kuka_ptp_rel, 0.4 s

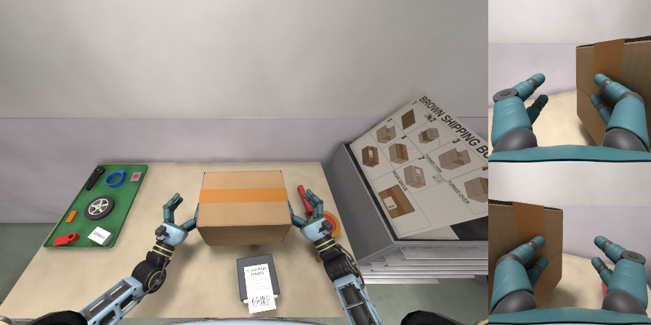R joints -32 8 0 103 -35 35 127, 429 -180 181, 91 41 13, 40 -91 6, 70, tips 19 -43 131, 19 43 131, -19 43 131, -19 -43 131. L joints -26 40 -28 105 -137 -38 -114, 417 185 179, 93 -35 13, -35 -94 -5, 69, tips 19 42 131, 19 -43 131, -19 -43 131, -19 42 131. Torso joints 854. Base. Head 0 50. Camera 129 1 731, 65 0 -76, 0 -100 0

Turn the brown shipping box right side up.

R: PTP_REL {A1 -0.03, A2 -0.01, A3 0.05, A4 -0.07, A5 0.04, A6 0.12, A7 -0.04}
R: GRIP(79.2)
L: GRIP(79.4)
L: SET_ring({ring_x 0.0, ring_y 1.3, ring_z -0.1})
SET_base({forward -0.4, left 13.2, turn_left -0.14})
